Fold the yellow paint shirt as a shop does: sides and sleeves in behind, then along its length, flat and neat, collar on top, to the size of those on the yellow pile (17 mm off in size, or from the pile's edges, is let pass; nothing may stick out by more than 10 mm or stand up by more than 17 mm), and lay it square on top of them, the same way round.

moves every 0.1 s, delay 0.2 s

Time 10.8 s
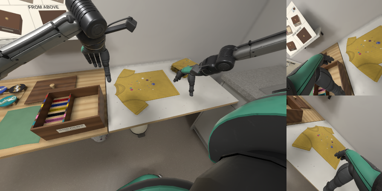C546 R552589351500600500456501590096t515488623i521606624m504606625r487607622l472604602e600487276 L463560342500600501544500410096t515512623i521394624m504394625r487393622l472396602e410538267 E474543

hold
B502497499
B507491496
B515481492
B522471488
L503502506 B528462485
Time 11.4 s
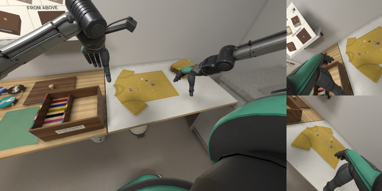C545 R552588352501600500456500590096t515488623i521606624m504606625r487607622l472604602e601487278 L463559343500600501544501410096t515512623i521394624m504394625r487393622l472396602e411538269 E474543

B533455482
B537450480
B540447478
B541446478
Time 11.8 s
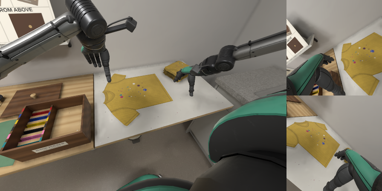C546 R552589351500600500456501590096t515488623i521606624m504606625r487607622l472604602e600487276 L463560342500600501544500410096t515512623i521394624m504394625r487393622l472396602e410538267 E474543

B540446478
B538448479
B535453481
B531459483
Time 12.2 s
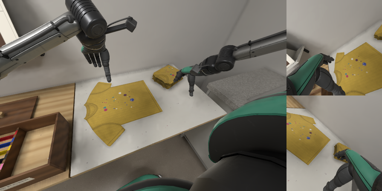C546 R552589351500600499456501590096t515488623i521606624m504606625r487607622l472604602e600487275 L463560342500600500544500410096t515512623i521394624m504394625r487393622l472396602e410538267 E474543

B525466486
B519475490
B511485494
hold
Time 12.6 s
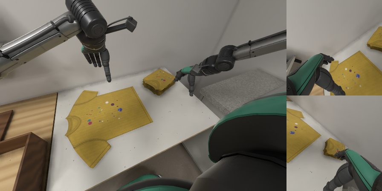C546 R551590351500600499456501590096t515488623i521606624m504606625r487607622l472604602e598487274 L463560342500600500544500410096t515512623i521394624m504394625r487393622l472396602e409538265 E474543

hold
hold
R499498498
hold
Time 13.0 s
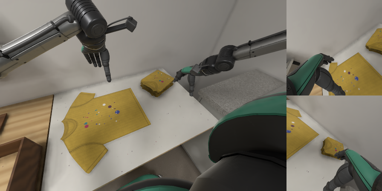C546 R552589352500600500456501590096t515488623i521606624m504606625r487607622l472604602e600487277 L463560342500600501544501410096t515512623i521394624m504394625r487393622l472396602e410538268 E474543

hold
hold
hold
hold
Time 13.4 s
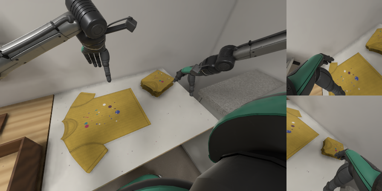C546 R552589351500600499456501590096t515488623i521606624m504606625r487607622l472604602e599487275 L463560342500600500544500410096t515512623i521394624m504394625r487393622l472396602e410538267 E474543

E504501
E523505
E551512
E575518
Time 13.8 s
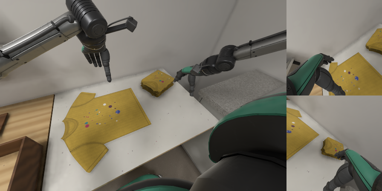C546 R554589350500600500458501591096t515488623i521606624m504606625r487607622l472604602e601487274 L465560343500600501542501409096t515512623i521394624m504394625r487393622l472396602e411538269 E475543

E581519
E563514
hold
hold
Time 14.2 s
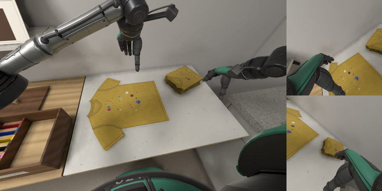C550 R589587328500600499489501599096t515488623i521606624m504606625r487607622l472604602e610486241 L503558349500600501512500401096t515512623i521394624m504394625r487393622l472396602e428536296 E493548

hold
hold
hold
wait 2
Re506507495
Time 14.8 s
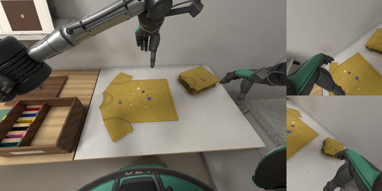C551 R593587325500600499492501600096t515488623i521606624m504606625r487607622l472604602e610485237 L507558348500600501508500400096t515512623i521394624m504394625r487393622l472396602e430536298 E495548

Re513517489
Re517524486
Re517526486
Re516525487
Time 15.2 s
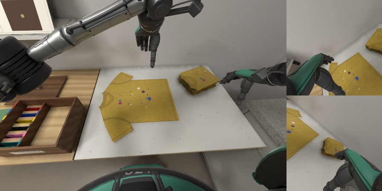C551 R593587325500600499492501600096t515488623i521606624m504606625r487607622l472604602e614491233 L507558348500600500508500400096t515512623i521394624m504394625r487393622l472396602e430536298 E495548

Re514525489
R499499501t500504501i500496501m500496500r500496500l500497502e511522492 L499501500t500496501i500504501m500504500r500505500l500503502
R497500503t500510501i500490501m500490500r500490500l500493504e507515498 L496502501t500490501i500510501m500510500r500510500l500507504e496498499
R494500506t500511501i500488501m500488500r500488500l500491504 L492503503t500489501i500512501m500512500r500512500l500509504e492494499
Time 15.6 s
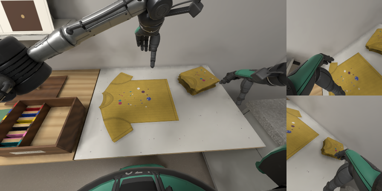C551 R593587325500600499492501600096t515489623i521604625m504605625r487605622l472604603e620501229 L507558348500600501508500400096t515511623i521396625m504395625r487395622l472396603e430536298 E495548

R488500510t500513500i500488500m500488500r500488500l501491504 L486504505t500487500i500512500m500512500r500512500l501510504e485493497
R483500514t500512500i500489500m500488500r500488500l501492503 L481508507t500488500i500511500m500512500r500512500l501508503e483498496
R478500519t500512500i500489500m500488500r500488500l500491502 L476510510t500488500i500511500m500512500r500512500l500509502
R474502523t500513500i500489500m500488500r500488500l500488501 L472514511t500487500i500511500m500512500r500512500l500512501
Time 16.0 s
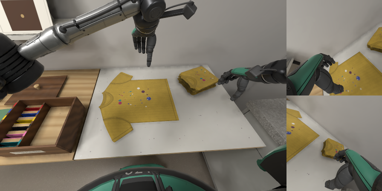C551 R588587329500600499492501600068t515505624i521588626m504589625r488589622l473592608e622506233 L502560350500600501508501400069t515495624i521412626m504411625r488411622l473408608e425534297 E495548

R470502527t500502500i500497500m500496500r500495500l500493500 L467515513t500498500i500503500m500504500r500505500l500507500
R468503529t501511499i500495499m500498499r500495500l500494500 L464518514t500489499i500505499m500502499r500505500l500505500
R467504531t500501500i500496500m500496500 L462520515t500499500i500504500m500504500l500503500
R466507533t500503500i500495500r500496500l500496500 L461523515t500497500i500505500r500504500l500504500
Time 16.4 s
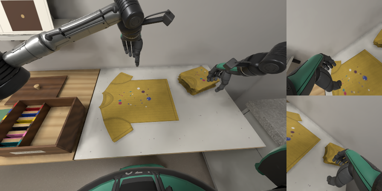C551 R577588339500600499492501600049t515515624i521579625m504580625r488579622l473581609e626527245 L489566356500600501508501400049t515485624i521421625m504420625r488421622l473419609e415538293 E495548

R464509533501501500500t499501500m500496500 L460525515500501500500t500499500m500504500
R462511533t500511498i500495499 L460528515t501489498i500505499
R463512532t499500500i500499500m500499500 L460529515t499500500i500501500m500501500
R465514531t500498500i500501500m500499500 L462531514t500502500i500499500
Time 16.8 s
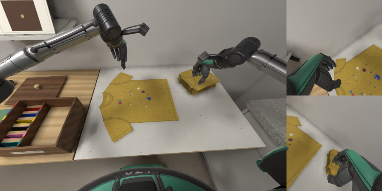C551 R563592353500600499493501600038t515521624i521573625m504575625r488575622l472577609e617558262 L473577362500600501507500400038t515479624i521427625m504425625r488425622l473423609e405543287 E495548

R468517530t500496501 L466532513
R471519528 L469534512500500500500
R475521525 L472534511
R478522523 L475534510
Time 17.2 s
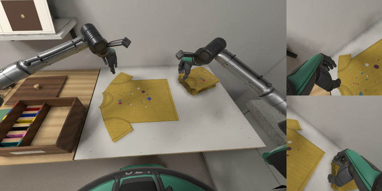C551 R549599366500600499493501600040t515519624i521574625m504574625r488575622l472577609e603568275 L457592369500600500507500400040t515481624i521426625m504425625r488425622l473423609e399548282 E495548

R481524520 L479534508500500500500
R485524517 L483534507
R488525514 L486533506
R490524512 L489531504
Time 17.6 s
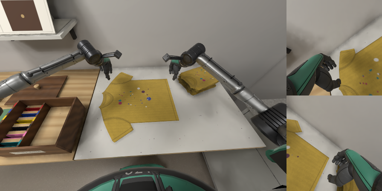C551 R542608374500600499493501600040t515519624i521574625m504574625r488575622l472577609e594572281 L449604372500600500507500400040t515481624i521426625m504425625r488425622l473423609e398553279 E495548

R493523510 L492529503e501507498
R495522508 L494526502
R497520506500501500500 L496523502
R497517505 L497520501
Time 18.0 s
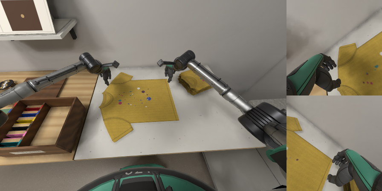C551 R539617378500600500493500600040t515519624i521574625m504574625r488575622l472577609e588575283 L446616373500600500507500400040t515481624i521426625m504425625r488425622l473423609e399557278 E495548

R499514503 L498516501500501500500
R499511502 L499512500
R500507501 L499508500
R500504500 L500504500
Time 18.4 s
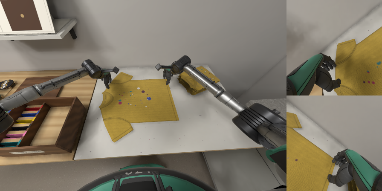C551 R538623380500600499494501600040t515519624i521574625m504574625r488575622l472577609e586576284 L445623374500600500506500400040t515481624i521426625m504425625r488425622l473423609e400559278 E495548

hold
R500500500
hold
hold
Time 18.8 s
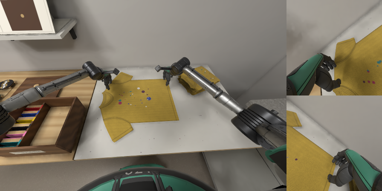C551 R538625380500600500494500600040t515519624i521574625m504574625r488575622l472577609e585577284 L445625374500600500506500400040t515481624i521426625m504425625r488425622l473423609e400560278 E495548

hold
R500502499 L500503500
R500505499 L500506500
R499510498 L499510499
R499511498501500501500 L499511499501499500500
R499511498 L499510500
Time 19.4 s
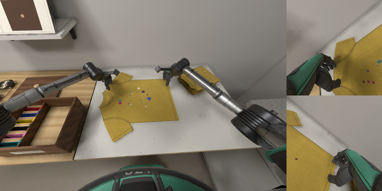C551 R538627379500600500494500600040t515519624i521574625m504574625r488575622l472577609e585577283 L444628374500600500506500400040t515481624i521426625m504425625r488425622l473423609e401561278 E495548

R499507499e501499500 L500507500
R499504500
hold
L500500500
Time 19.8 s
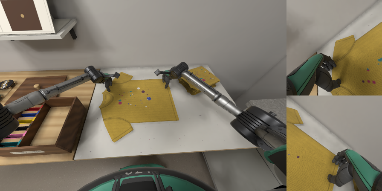C551 R537630379499600501494499600040t515519624i521574625m504574625r488575622l472577609e585578283 L444630374500600501507501400040t515481624i521426625m504425625r488425622l473423609e401562278 E495548

hold
L500500500
R501501499 L500501500
R501503499 L500502500
R500504500 L500503500
R499503500 L500504499
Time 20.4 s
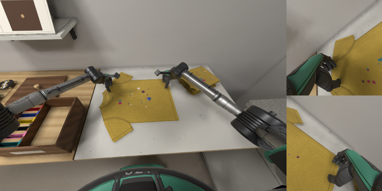C551 R537631379499600501494499600040t515519624i521574625m504574625r488575622l472577609e585578283 L444631374500600501507501400040t515481624i521426625m504425625r488425622l473423609e402562278 E495548

R500503500
R500504500 Lt500499501
R500504501
R500504500 Li500499501
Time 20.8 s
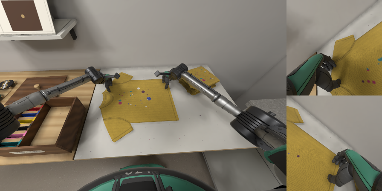C551 R537632379499600501494499600040t515519624i521574625m504574625r488575622l472577609e585578283 L444631374500600501507501400040t515481624i521426625m504425625r488425622l473423609e402563278 E495548

R500505500
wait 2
Lt500501500
R500504501499500500500
R500504501497500500500
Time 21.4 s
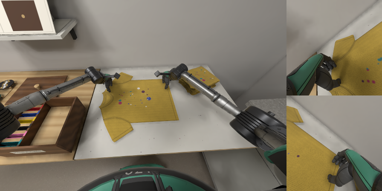C551 R537632380499600501494499600040t515519624i521574625m504574625r488575622l472577609e584578283 L444631374500600501507501400040t515480625i521426626m504425625r488425622l473423609e402563278 E495548

Rm500500501
Rt500502500i500498501m500498501r500498500l500498500 Lt500499500i500502500m500502500r500502500l500502500
Rt501508499i500497500m500499500r500494500l500495500 Lt500495499i500503499m500501500r500507500l500506500
Rt501516497i500493499m500497499r500494500l500494500 Lt501490499i500506499m500502500l500506500
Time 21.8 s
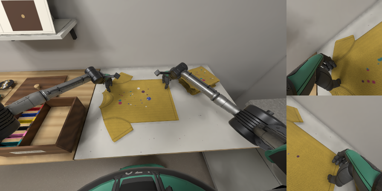C551 R537632380499600499494501600039t515519624i521573625m504573625r488575622l472576609e584578284 L444631374500600501507501400040t515480625i521426626m504426625r488425622l473424609e402563278 E495548

Rt501517496i500492498m500496499r500495500l500495500 Lt501488498i500507499m500502500
Rt501512497i500493499m500496500r500497500l500497500 Lt501488497i500507499m500503499r500502500l500502500
Rt500505499m500497500r500497500l500497500 L500504500t501488497i500507499m500505499r500503500l500503500
R500504499t500499501i500499500r500497500l500497500 Lt500495499i500504500m500503500l500503500
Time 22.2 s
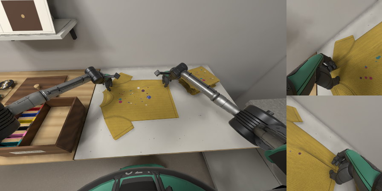C551 R537632380499600499494501600016t516536621i521566624m504569624r488568622l472570609e584578284 L444631374500600501507501400023t516469623i521433624m504429625r488432622l472430609e402563278 E495548

Rt499496502i500500501m500499501r500497500l500497500 Lt499501501i500501500r500503500l500503500
Rt499495502i500501501r500497500l500497500 L500504499t499504502m500501501r500503500l500503500
Rt499495502 Lt499504502i500499501r500503500l500503500
Rr500498500l500498500 Lt500504501
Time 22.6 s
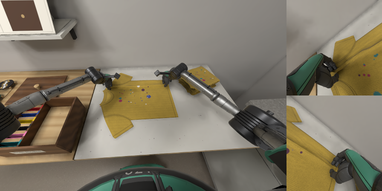C551 R537632380499600499494501600017t515534623i521564625m504566624r488564622l472566609e584578284 L444631375500600501507501400017t516466623i521436624m504432624r488436622l472434609e402563278 E495548

Rt500496501i500502501r500501500l500501500 Lt500504501i500498501r500499500l500499500
Rt500495501i500503501m500501501r500504500l500504500 Lt500506501i500497501m500499501r500496500l500496500
Rt500493501m500502501r500506500l500506500 Lt499507501i500496500r500494500l500494500
Rt500494501i500504501 Li500495501m500499500
Rt500494501 Lt499506501
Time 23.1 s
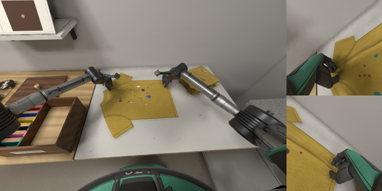C551 R537632380499600499494501600021t515529624i521565625m504567625r488567622l472569609e584578284 L444631375500600501507501400022t515470624i521435625m504432625r488433622l472431609e402563279 E495548

Rt500497501i501502501m500500501r500499500l500499500 Lt500502501r500502500l500502500
Rr500498500 Lt500496500i500501500m500501500r500506500l500506500
Rt500499500 Lt501491498i500503499m500503499
R500504500i500502500 L499504500t501487497i500505499m500504499
